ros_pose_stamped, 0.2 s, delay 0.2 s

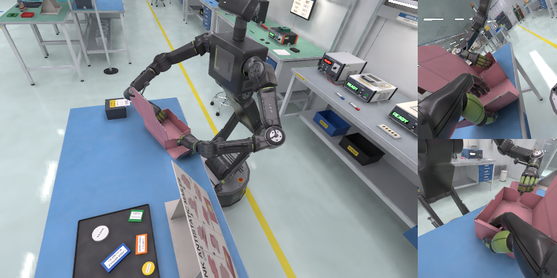R 408 -152 34, -51 -14 -85, -29 96 2, 6, tips 14 47 123, 20 69 125, 4 67 124, -12 64 121, -29 66 109. L 406 172 37, 4 -38 -92, -10 92 -39, 49, tips 15 -15 125, 21 -78 125, 4 -79 125, -12 -79 121, -28 -81 109. Base. Camera 810 883 855, -44 -59 -67, -84 54 8
right_pose: {position: {x: 0.4080, y: -0.1521, z: 0.0339}, orientation: {x: 0.146, y: -0.950, z: 0.033, w: 0.273}}
right_gripper: {position: 0.0064}
right_thumb: {thumb_x: 0.0143, thumb_y: 0.0467, thumb_z: 0.1229}
right_index: {index_x: 0.0201, index_y: 0.0690, index_z: 0.1253}
right_middle: {middle_x: 0.0041, middle_y: 0.0672, middle_z: 0.1242}
right_ring: {ring_x: -0.0124, ring_y: 0.0640, ring_z: 0.1215}
right_little: {little_x: -0.0287, little_y: 0.0665, little_z: 0.1092}
left_pose: {position: {x: 0.4063, y: 0.1719, z: 0.0374}, orientation: {x: -0.052, y: 0.979, z: -0.196, w: 0.012}}
left_gripper: {position: 0.0487}
left_thumb: {thumb_x: 0.0149, thumb_y: -0.0147, thumb_z: 0.1245}
left_index: {index_x: 0.0208, index_y: -0.0783, index_z: 0.1255}
left_middle: {middle_x: 0.0042, middle_y: -0.0786, middle_z: 0.1252}
left_ring: {ring_x: -0.0124, ring_y: -0.0788, ring_z: 0.1215}
left_little: {little_x: -0.0276, little_y: -0.0811, little_z: 0.1089}
base: {forward: 0.0000, left: 0.0000, turn_left: 0.000}

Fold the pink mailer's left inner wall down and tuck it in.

right_pose: {position: {x: 0.4017, y: -0.1560, z: 0.0256}, orientation: {x: 0.139, y: -0.943, z: 0.035, w: 0.300}}
right_gripper: {position: 0.0000}
right_thumb: {thumb_x: 0.0169, thumb_y: 0.0552, thumb_z: 0.1198}
right_index: {index_x: 0.0207, index_y: 0.0651, index_z: 0.1241}
right_middle: {middle_x: 0.0042, middle_y: 0.0669, middle_z: 0.1237}
right_ring: {ring_x: -0.0124, ring_y: 0.0635, ring_z: 0.1214}
right_little: {little_x: -0.0279, little_y: 0.0663, little_z: 0.1092}
left_pose: {position: {x: 0.4099, y: 0.1521, z: 0.0676}, orientation: {x: -0.052, y: 0.990, z: -0.127, w: 0.012}}
left_gripper: {position: 0.0478}
left_thumb: {thumb_x: 0.0151, thumb_y: -0.0159, thumb_z: 0.1246}
left_index: {index_x: 0.0213, index_y: -0.0783, index_z: 0.1255}
left_middle: {middle_x: 0.0042, middle_y: -0.0787, middle_z: 0.1252}
left_ring: {ring_x: -0.0124, ring_y: -0.0786, ring_z: 0.1214}
left_little: {little_x: -0.0276, little_y: -0.0811, little_z: 0.1087}
base: {forward: 0.0001, left: 0.0001, turn_left: 0.000}
